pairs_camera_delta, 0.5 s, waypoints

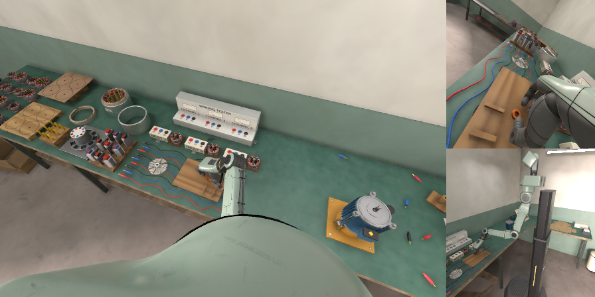R -75 149 1002, -4 59 80, -84 -46 29, 17, tips 22 31 128, 23 82 131, 8 52 90, -13 48 80. Base. Head 19 54. Camera 923, 0 -58 -81

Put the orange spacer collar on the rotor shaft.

position x=-1 y=+13 z=+14 rotation rx=+0.0 ry=-0.1 rz=+0.1 grip=-3 thumb thumb_x=+0 thumb_y=+3 thumb_z=+0 index index_x=+1 index_y=-4 index_z=+0 middle middle_x=+0 middle_y=+0 middle_z=+0 ring ring_x=+0 ring_y=+0 ring_z=+0 | base forward=+0 left=+0 turn_left=+0.0 | head pan=-0.2 tilt=+0.0
